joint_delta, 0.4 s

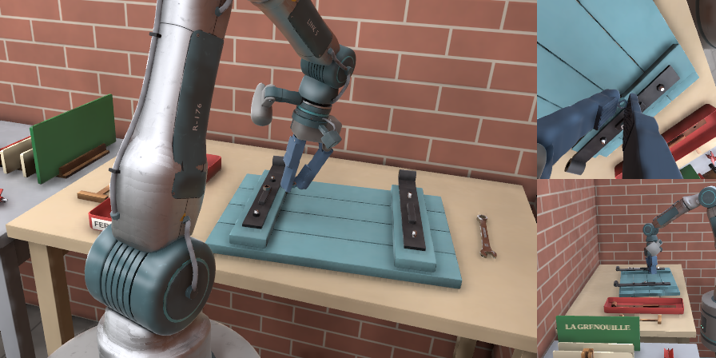R joints 18 11 114 12 62 -57, 443 -84 98, -5 21 -98, -53 82 21, 12. Torso joints 29. Base. Camera -460 -280 518, 88 23 -41, 27 -96 4

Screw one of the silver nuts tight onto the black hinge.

R563521464362507065497 B500500500
